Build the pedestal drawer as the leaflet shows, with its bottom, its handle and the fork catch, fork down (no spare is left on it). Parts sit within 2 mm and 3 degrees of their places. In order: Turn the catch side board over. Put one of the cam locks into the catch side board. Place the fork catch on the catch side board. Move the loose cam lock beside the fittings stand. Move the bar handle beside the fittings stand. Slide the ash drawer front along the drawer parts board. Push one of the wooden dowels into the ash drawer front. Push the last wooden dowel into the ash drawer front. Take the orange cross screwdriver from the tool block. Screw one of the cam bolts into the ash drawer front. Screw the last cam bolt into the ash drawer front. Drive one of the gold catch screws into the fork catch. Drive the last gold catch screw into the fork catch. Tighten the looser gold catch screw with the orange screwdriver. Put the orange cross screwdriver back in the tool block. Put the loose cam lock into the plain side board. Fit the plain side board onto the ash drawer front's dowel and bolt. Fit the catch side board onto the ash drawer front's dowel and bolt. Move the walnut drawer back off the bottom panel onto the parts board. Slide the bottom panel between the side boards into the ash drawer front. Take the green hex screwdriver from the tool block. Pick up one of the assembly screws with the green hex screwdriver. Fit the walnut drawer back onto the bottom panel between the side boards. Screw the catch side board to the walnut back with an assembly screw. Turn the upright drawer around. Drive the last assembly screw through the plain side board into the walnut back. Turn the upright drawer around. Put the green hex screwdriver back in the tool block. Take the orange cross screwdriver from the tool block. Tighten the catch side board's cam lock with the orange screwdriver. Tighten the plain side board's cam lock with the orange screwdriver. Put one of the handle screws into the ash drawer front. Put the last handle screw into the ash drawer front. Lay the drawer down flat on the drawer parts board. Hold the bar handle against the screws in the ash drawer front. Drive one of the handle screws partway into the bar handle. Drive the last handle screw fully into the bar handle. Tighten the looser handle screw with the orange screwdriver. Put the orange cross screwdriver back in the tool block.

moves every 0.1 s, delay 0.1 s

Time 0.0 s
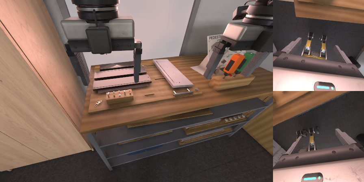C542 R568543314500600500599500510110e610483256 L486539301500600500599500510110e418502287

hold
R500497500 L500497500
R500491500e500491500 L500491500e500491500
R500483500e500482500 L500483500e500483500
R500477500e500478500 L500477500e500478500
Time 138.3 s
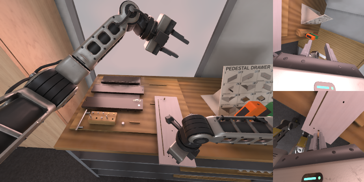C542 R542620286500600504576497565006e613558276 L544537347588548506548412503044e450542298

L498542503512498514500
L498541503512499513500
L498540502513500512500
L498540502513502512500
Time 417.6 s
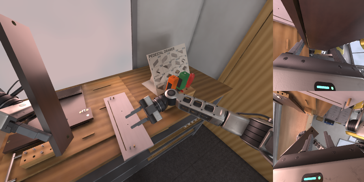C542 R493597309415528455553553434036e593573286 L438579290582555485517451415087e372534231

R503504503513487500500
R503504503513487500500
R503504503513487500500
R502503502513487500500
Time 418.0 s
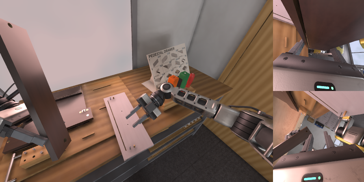C542 R494599310424537446563563455036e589572290 L437579289582555484516450415087e372534231

R502503503512487500500
R503503503512487499500
R503504503512486499500
R503504503512486500500
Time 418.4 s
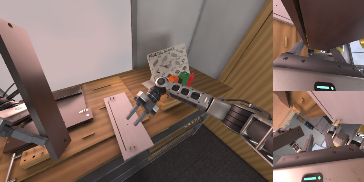C542 R495600312436548440570569481036e583569294 L437579289582555484516450415087e372534231

R503504503511486500500 L500499500
R504504504511486500500
R503503504512486500500
R503503504512486499500
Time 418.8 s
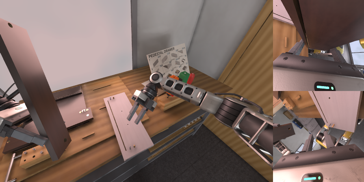C542 R497602313451560437570570512036e577565299 L437579289582555484516450415087e372534231

R504503504511485499500e489488509
R504504505510485499500
R504504505510485498500
R503503504510485498500
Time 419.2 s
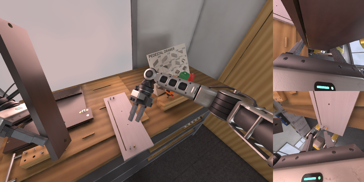C542 R498604315465570438566566536036e573562302 L437579289582555484516450415087e372534231

R503503505511484498500
R503504505510484498500
R504503505510485498500
R504503505510485498500
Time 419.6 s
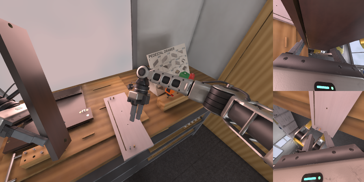C542 R500605318481580443557556560036e567558304 L437579289582555484516450415087e372534231

R504503506510484498500
R503503506509484497500
R503502506509485496500
R504502506509485496500
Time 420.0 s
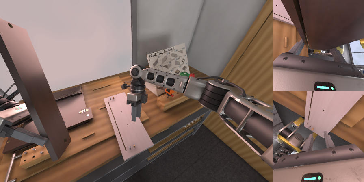C542 R502607321499589454540542582036e562554306 L437579289582555484516450415087e372534231

R504503506508484496500
R504503506508484495500
R503502506509484495500e492490503
R503502507509485495500e492490503
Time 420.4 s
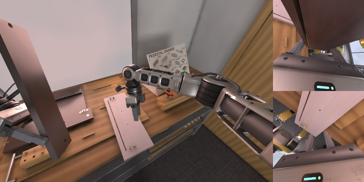C542 R503608323514593466523530592036e559552307 L437579289582555484516450415087e372534231

R503502507508485495500e492492502
R503502507508485494500
R504502507508485493500
R504501507507485492500
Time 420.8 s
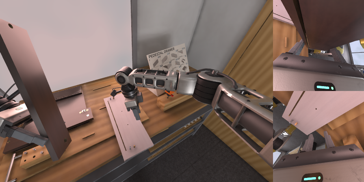C542 R504609326528595483503517599036e556549308 L437580289582555484516450415087e372534231

R503500507507485492500
R503501507508485492500
R503501507508486491500
R503501508508486491500
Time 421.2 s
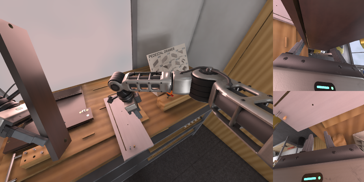C542 R506610329541591502481507598036e552546308 L437580289582555484516450415087e372534231

R502500508508485492500
R502500508507486491500
R502500507507487490500
R502500507508488489500e484487500
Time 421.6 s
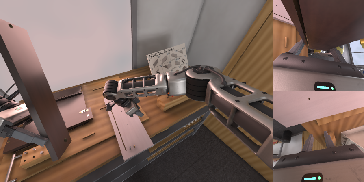C542 R507610333552582524459500591036e547544308 L437580289582555484516450415087e372534231

R502499507508488488500e483486499
R503498508508489487500e484493498
R503499507508489488500e487499497
R502499507507489488500e489499497
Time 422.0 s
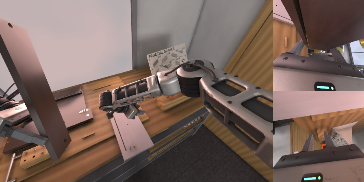C542 R508609337560567544443498582036e540540308 L437579289582554484516450415087e372534231

R501499506507489489500
R501500505505492492500
R500499504503495495500
R500500502502498497500
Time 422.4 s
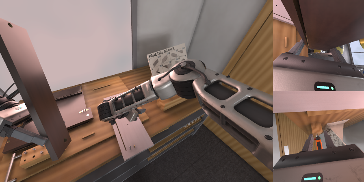C542 R509609339562555556433500574036e536540307 L437579289582555484516450415087e372534231

R500500500
hold
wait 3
B500500503
B500500510
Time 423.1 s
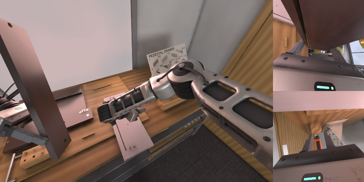C542 R509609339562554557433500574036e535540306 L437579289582555484516450415087e372534230

B500500518
B500500525
R499500499 B500500532
B500500539
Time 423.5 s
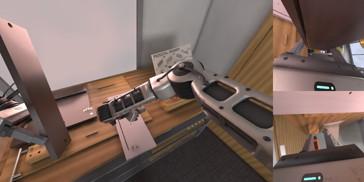C542 R509609339562554557433500574036e535540306 L437579289582555484516450415087e372534231

L499499499 B500500545
B500500550
R500500500 B500500556
B500500562
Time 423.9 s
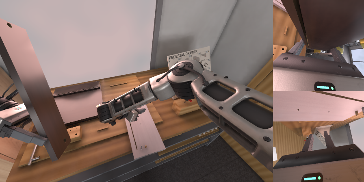C542 R508609339562554557433500574036e535540306 L437579289582555484516450415087e372534230

R499500500500499500500 B500500566
B500500570
B500500574
B500500577
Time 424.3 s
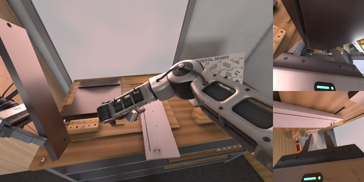C542 R508609339562554557432500573036e535540306 L437579289582555484516450415087e372534230

B500500579
B500500581
B500500582
B500500582
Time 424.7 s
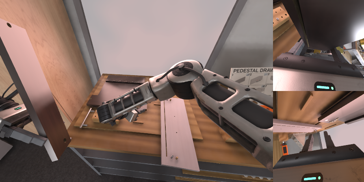C542 R508609339562554557432500573036e532540307 L437579289582555484516450415087e371534226

B500500582
B500500582
B500500580
B500500577
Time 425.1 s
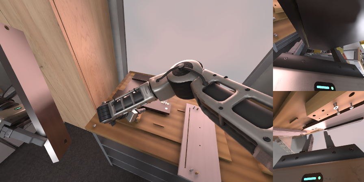C542 R508609339562554557432500573036e535540306 L437579289582554484516450415087e372534230

B500500575
B500500572
B500500568
B500500563
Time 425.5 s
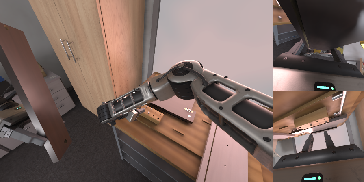C542 R508609339562554557432500573036e535540306 L437579289582554484516450415087e372534230

B500500558
B500500552
B500500547
R501500500 B500500541
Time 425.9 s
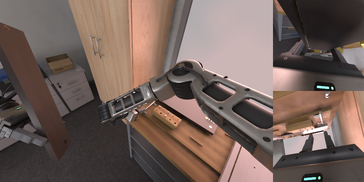C542 R508609339562554557432500573036e535540306 L437579289582554484516450415087e372534230

B500500534
B500500527
B500500520
R501500500 B500500513
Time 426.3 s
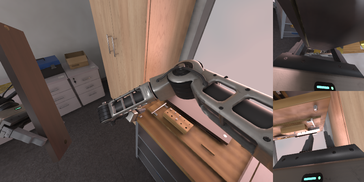C542 R508609339562554557432500573036e535540306 L437579289582554484516450415087e372534230

L501499501 B500500506
hold
hold
hold
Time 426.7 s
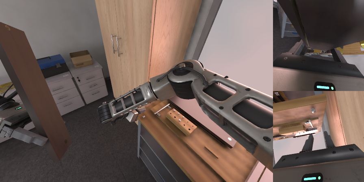C542 R508609339562554557432500573036e536540306 L437579289582554484516450415087e372534231

hold
R501505500500500500497
R501511500
R502520500500499500500
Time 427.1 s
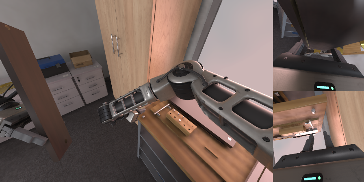C542 R509610339562554557432500573033e536541306 L437579289582555484516450415087e372534231

R502526500500498500500
R503529500500498500500
R503528500500498501500
R502522500
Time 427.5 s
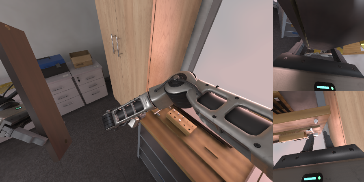C542 R510622339561554558430500572033e535548305 L437579289582555484516450415087e372534231

R501514500
hold
R500501500
R500500500
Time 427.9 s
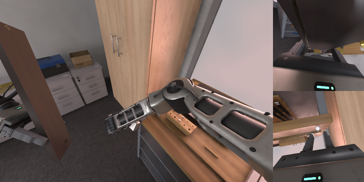C542 R510627339560555559430500571033e534552303 L437579289582555484516450415087e372534231

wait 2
R501502500
R502504501
R503506503500501500500
R504508504500502500500
R503509503e501511497
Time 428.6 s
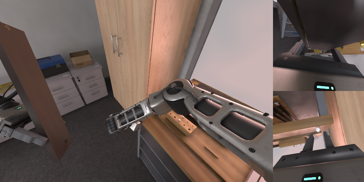C542 R511629340560555558431500572033e534554303 L437579289582555484516450415087e372534231

R502509502e503512497
R502506502
R502503501
R501501501
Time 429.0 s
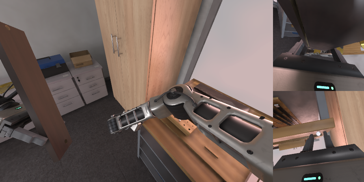C542 R512632341561555558431500572033e535557302 L437579289582555484516450415087e372534231

hold
R500500500
R500500500500501500467
hold
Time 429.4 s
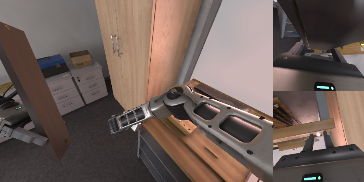C542 R512632341561555558431500573027e535557302 L437579289582555484516450415087e372534231

hold
hold
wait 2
R500492499
R501484499
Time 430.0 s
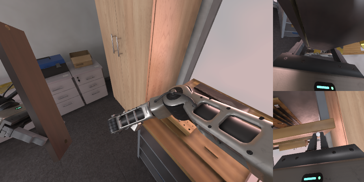C542 R512632341561555557432500573013e535558302 L437579289582555484516450415087e372534231

R504480497498500502500
R508480492495500505500
R513488487492500509500
R517497482490501511500
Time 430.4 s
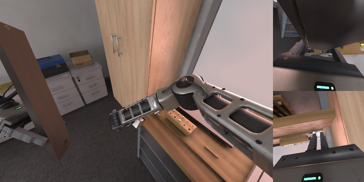C542 R515624339558561555431500573013e541551306 L437579289582554484516450415087e372534231

R518502480488501513500
R518503480487500513500
R519504479487500513500
R519503479488501514500
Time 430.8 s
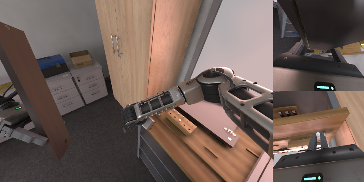C542 R524625329542582540432500573013e564546308 L437579289582554484516450415087e372534231

R518503478488501514500e543491494
R518503479487500513500e544493490
R518503478487500513500e545496486
R518502478487501514500
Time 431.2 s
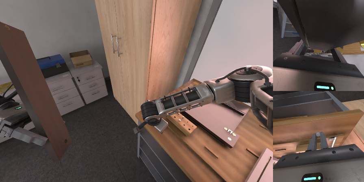C542 R532626319524595523432499574013e584543304 L437579289582554484516450415087e372534231

R518502479488501514500
R518502479488500513500
R518501478487500513500
R517501478487500514500
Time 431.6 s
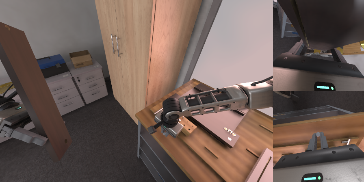C542 R538627311506600506433499574013e598542297 L437579289582554484516450415087e372534231

R517501478487500514500
R518500479488500513500
R518499479488500513500
R518499478487500514500
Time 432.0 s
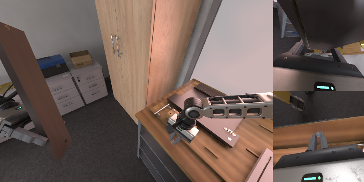C542 R546627301485598488433499574013e613541284 L437579289582554484516450415087e372534231

R518499478487501514500
R518500479488500513500
R515501482490500511500
R512504485491500509500
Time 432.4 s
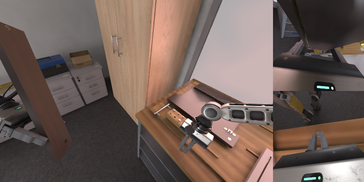C542 R554626292465589470434499575013e621541271 L437579289582554484516450415087e372534231

R508509491494500506500
R504513496
R501512499
R500510499500499500500
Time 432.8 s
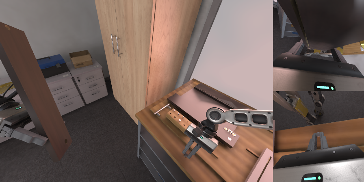C542 R557631289459584464434500575013e623542268 L437579289582555484516450415087e372534231

R500508500
R500505500
R500502500
R500502500
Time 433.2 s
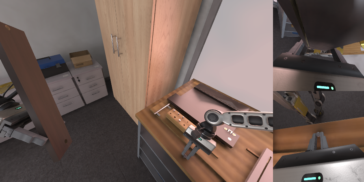C542 R557633289459584464434500575013e622544270 L437579289582555484516450415087e372534231

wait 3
R500501500
hold
R500500500
hold
R500500500500500500517
hold
hold
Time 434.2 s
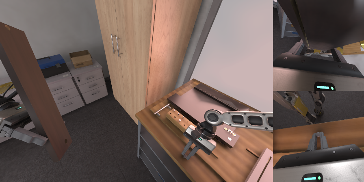C542 R557633289459584464434500575018e622544270 L437579289582555484516450415087e372534231

hold
R500499500
R500493500
R500487500501499499500e503490498
R500484499504497497500e504489496
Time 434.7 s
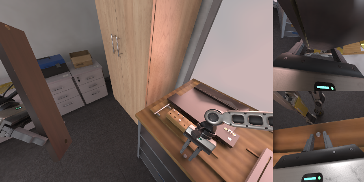C542 R557632289459584464434500575030e622543269 L437579289582555484516450415087e372534231

R500484499507494495500
R500489499509492493500
R500494500511490492503
R500497500512489491500
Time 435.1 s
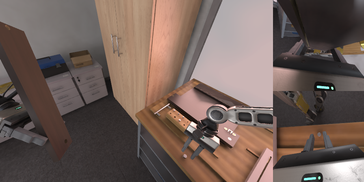C542 R557626288468590469428498569030e623539268 L437579289582555484516450415087e372534231

R500498499513489491500
R500497499512490491500
R500497500512490491500
R499497500512489491500
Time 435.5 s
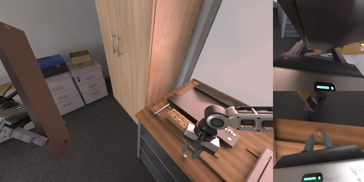C542 R557624288485597483417497556033e623539269 L437579289582555484516450415087e372534231

R499497500511490492500
R500497500508493494500
R500498500505495496500
R500499500503498498500
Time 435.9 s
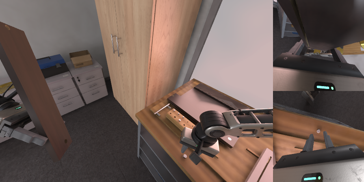C542 R556623288499600499409500542033e621539272 L437579289582555484516450415087e372534231

hold
R500500500500500500500
hold
R500501500
R500506499
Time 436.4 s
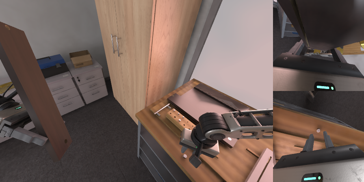C542 R556623288500600500409500541033e621540272 L437579289582555484516450415087e372534231

R500511499
R500515499
R500518499499499500500
R501516500
